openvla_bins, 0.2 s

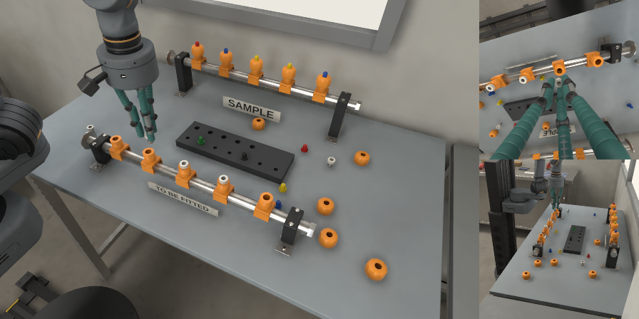R -206 -63 688, -1 70 71, -100 2 -3, 18. Base. Camera 600, 1 -70 -71

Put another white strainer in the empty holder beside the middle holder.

124 135 130 128 128 128 32 128 128 128
